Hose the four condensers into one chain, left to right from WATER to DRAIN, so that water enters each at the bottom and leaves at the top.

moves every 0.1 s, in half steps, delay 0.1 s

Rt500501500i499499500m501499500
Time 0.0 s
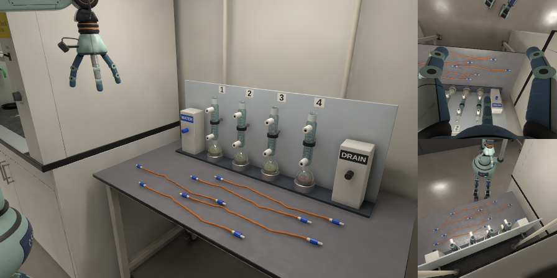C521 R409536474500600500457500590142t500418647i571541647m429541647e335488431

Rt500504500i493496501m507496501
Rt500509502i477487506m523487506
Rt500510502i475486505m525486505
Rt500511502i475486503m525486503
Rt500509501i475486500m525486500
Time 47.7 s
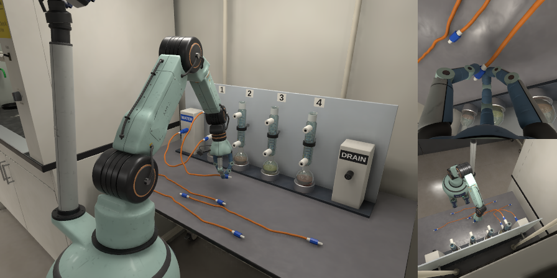C521 R514635510513598489512510599006t500476645i505502646m495501646e478514460

R494466547488434499500
R496466546487434497500
R499468547488434495500
R499470547490436494500
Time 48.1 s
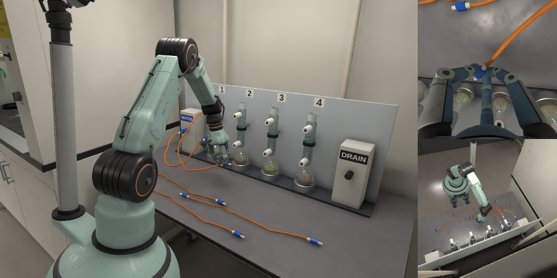C521 R513628520521597488463519591006t500476645i505502646m495501646e475515463

R500474545491440495500
R503478541493446495500
R509482540495458494500
R511484541497470495500
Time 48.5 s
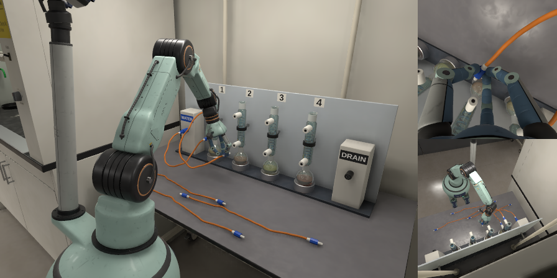C521 R514622530529595493429526566006t500476645i505502646m495501646e473516465

R514490533499484498500
R514494524
hold
R502500504
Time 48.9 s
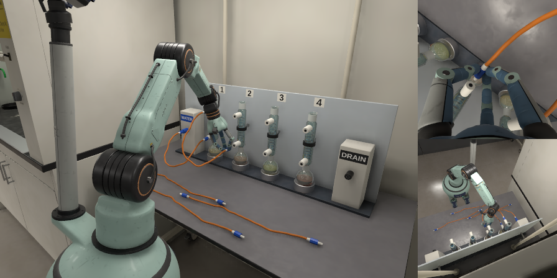C521 R517620537530595495423528558006t500476645i505502646m495501646e474519468

hold
hold
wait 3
R505498506
R512498514
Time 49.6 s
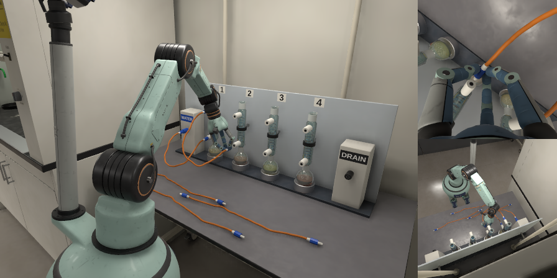C521 R517620537531595495423528558006t500476645i505502646m495501646e474519468

R515500517497500499500
R515500517
R512500516
R508500512
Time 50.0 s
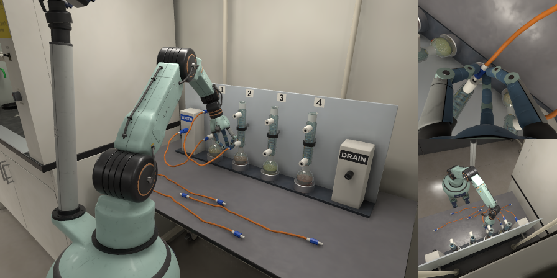C521 R520620540531595494424529558006t500476645i505502646m495501646e475523471

R505500506
hold
hold
R506500508
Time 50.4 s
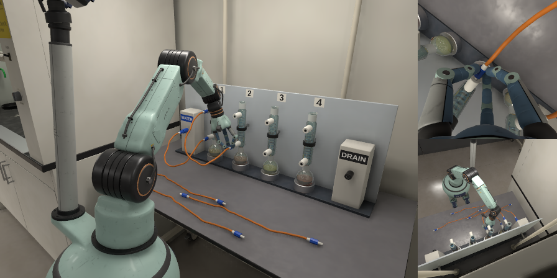C521 R521620541531595493424529558006t500476645i505502646m496501646e476523471

R509500513
R512502516
R513502518502498499500
R514502520
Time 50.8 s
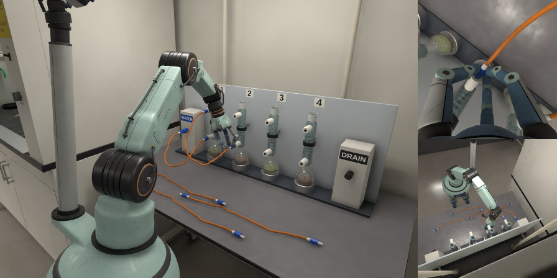C521 R522620542531595493424529558006t500476645i506501646m497501646e476526472

R515502522
R511502517
hold
hold
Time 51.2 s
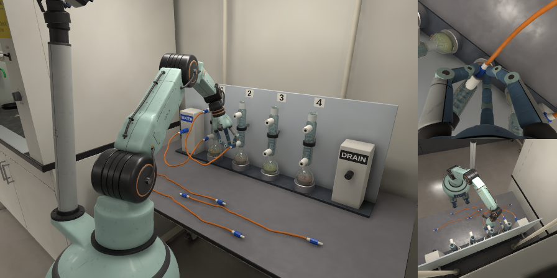C521 R522620543531595493424529558006t500476645i506501647m497501646e477527473

R507502510
R504502504
R503500501
R501500497
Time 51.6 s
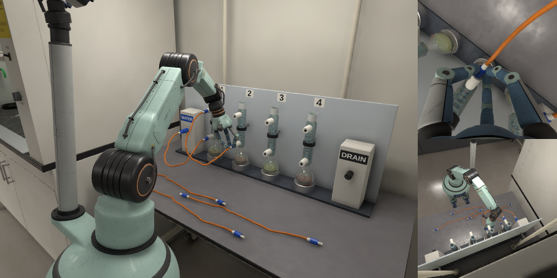C521 R522620543531595494424529558006t500476645i505501646m496501646e476525472

R501500497
hold
hold
Rt500498498i487494490m514494489
Rt500474500i503503500m495504500
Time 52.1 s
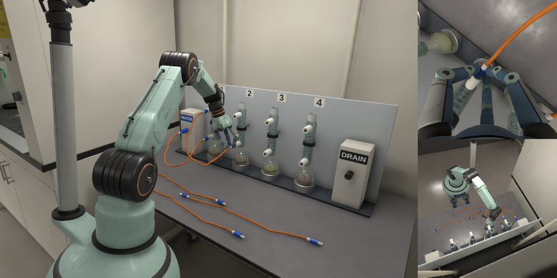C521 R522620543531595494423529558007t500476645i505502647m496501647e476525472

Rt500474501i503503500m496504500
Rt500471500
Rt500487500
Rt500499500m499501500
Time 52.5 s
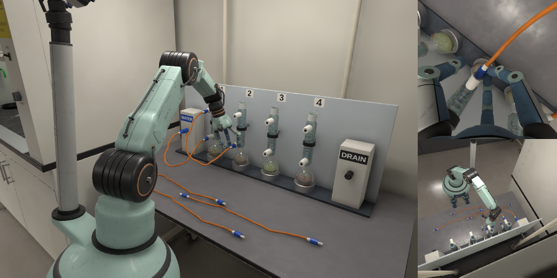C521 R522620543531595494423529558034t500445645i508505647m492505646e476525472

Rt500505501m499500500
Rt500505501
Rt500503501
hold
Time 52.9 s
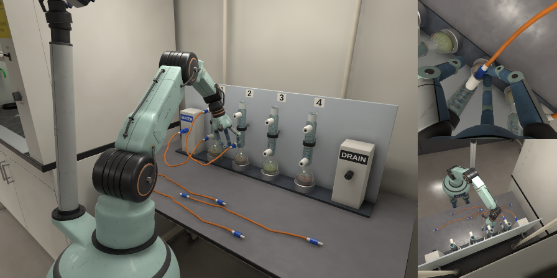C521 R522620543531595494423529558030t500450646i508505647m491505646e476525472

hold
R492492497
R483480493t500499500
R471460487
R462440483
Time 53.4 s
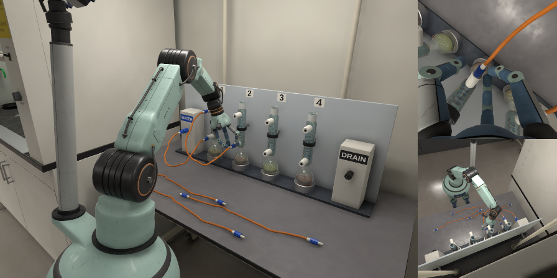C521 R519615541531595495423529558030t500450646i508505647m491505646e474521469

R455420482499496503500
R450406485499492503500
R445406487499484503500
R439408494500478504500
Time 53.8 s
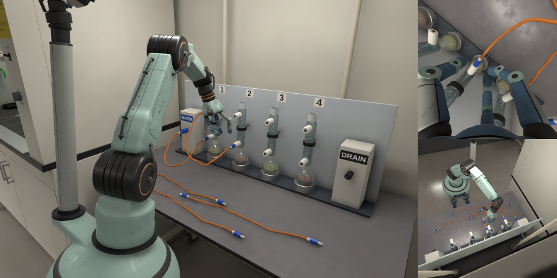C521 R508597538530595497419528552031t500450646i508505647m491505646e468510460

R431414501501472506500
R422424505501466506500
R411442510502464508500
R403458517502464508500
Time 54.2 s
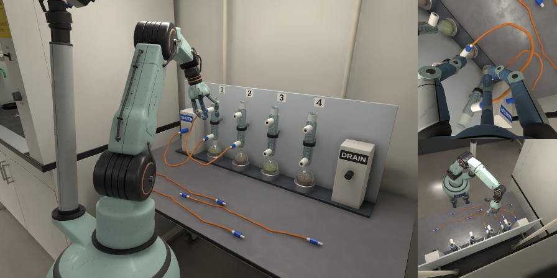C521 R491580539526596505408523532031t500450646i508505647m491505646e462503452

R399478521499464507500
R395496523499464507500
R394514526500464509500
R397528526500462509500
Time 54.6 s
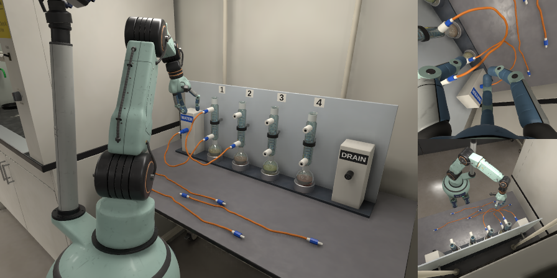C521 R468579544519598511402518505031t500450646i508505647m491505646e456502452

R403538526499464507500
R405546525497464508500
R408556526497462508500
R414560525497464508500
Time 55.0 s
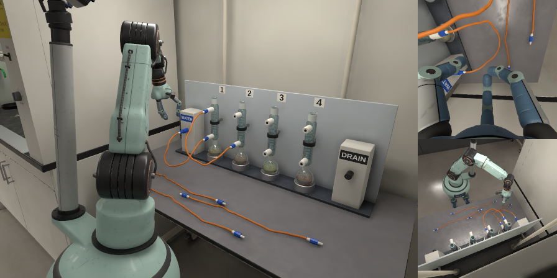C521 R447588550510599513403513477031t500450646i508505647m491505646e450505458

R416568524497464508500
R420572524497464508500
R424576522496462506500
R428580522496462506500
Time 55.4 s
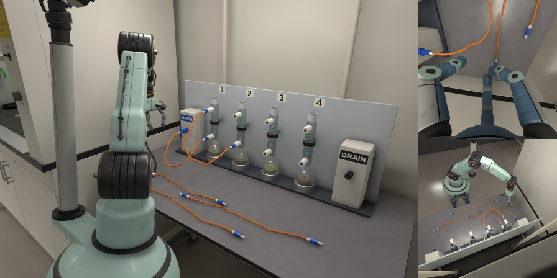C521 R429604555502599511413507451031t500450646i508505647m491505646e444513468

R435582521496464506500
R438588519496464506500
R445592516498468505500
R453596514497472504500
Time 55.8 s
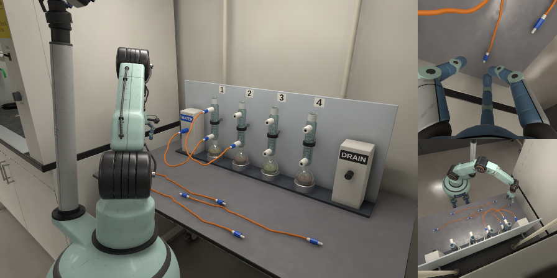C521 R415623559495600508429502430031t500450646i508505647m491505646e438525478

R465588511497480504500
R477578507499490503500
R488556504500496500500
R496532500
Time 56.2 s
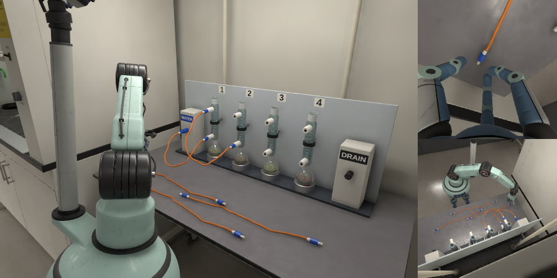C521 R410640561494600505436500423031t500450646i508505647m491505646e435536484

R498514501
R500504500
hold
hold
hold
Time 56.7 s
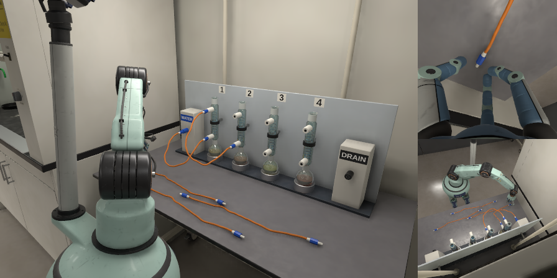C521 R410642561494600505436500423031t500450646i508505647m491505646e435537485

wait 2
R501508502t500505500i496498500m504498500
R502516504
R501530506t500505500i496497500m504498500
R501540506501502502500t500505500m504498499
